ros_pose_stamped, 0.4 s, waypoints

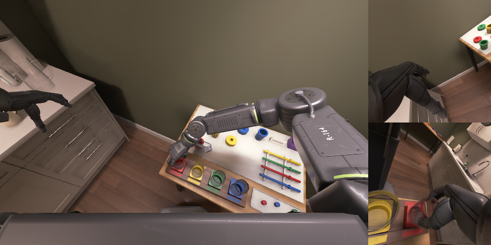R 346 23 952, 0 0 -100, -53 85 0, 47, tips 14 11 105, 20 70 105, 5 71 105, -9 36 47, -18 35 43. L 387 392 1218, 0 0 -100, -97 26 0, 81, tips 13 10 103, 18 -89 104, 3 -90 105, -11 -90 102, -24 -88 86. Base. Head 0 55. Camera 125 2 1560, 57 0 -82, 0 -100 0
right_pose: {position: {x: 0.3464, y: 0.0235, z: 0.9520}, orientation: {x: 0.274, y: -0.962, z: 0.001, w: 0.001}}
right_gripper: {position: 0.0469}
right_thumb: {thumb_x: 0.0138, thumb_y: 0.0113, thumb_z: 0.1047}
right_index: {index_x: 0.0204, index_y: 0.0704, index_z: 0.1054}
right_middle: {middle_x: 0.0045, middle_y: 0.0712, middle_z: 0.1054}
right_ring: {ring_x: -0.0085, ring_y: 0.0362, ring_z: 0.0470}
right_little: {little_x: -0.0184, little_y: 0.0349, little_z: 0.0430}
left_pose: {position: {x: 0.3866, y: 0.3918, z: 1.2179}, orientation: {x: 0.609, y: -0.793, z: -0.002, w: 0.001}}
left_gripper: {position: 0.0806}
left_thumb: {thumb_x: 0.0127, thumb_y: 0.0104, thumb_z: 0.1033}
left_index: {index_x: 0.0177, index_y: -0.0891, index_z: 0.1042}
left_middle: {middle_x: 0.0034, middle_y: -0.0896, middle_z: 0.1052}
left_ring: {ring_x: -0.0105, ring_y: -0.0901, ring_z: 0.1021}
left_little: {little_x: -0.0237, little_y: -0.0879, little_z: 0.0857}
base: {forward: 0.0000, left: 0.0000, turn_left: 0.000}
head: {pan: 0.000, tilt: 0.960}

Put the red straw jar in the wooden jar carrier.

right_pose: {position: {x: 0.3467, y: 0.0234, z: 0.9461}, orientation: {x: 0.274, y: -0.962, z: 0.001, w: 0.000}}
right_gripper: {position: 0.0321}
right_thumb: {thumb_x: 0.0148, thumb_y: 0.0483, thumb_z: 0.0927}
right_index: {index_x: 0.0184, index_y: 0.0503, index_z: 0.1023}
right_middle: {middle_x: 0.0049, middle_y: 0.0521, middle_z: 0.1000}
right_ring: {ring_x: -0.0086, ring_y: 0.0360, ring_z: 0.0467}
right_little: {little_x: -0.0181, little_y: 0.0349, little_z: 0.0431}
left_pose: {position: {x: 0.3867, y: 0.3917, z: 1.2179}, orientation: {x: 0.609, y: -0.793, z: -0.002, w: 0.001}}
base: {forward: 0.0000, left: 0.0001, turn_left: 0.000}
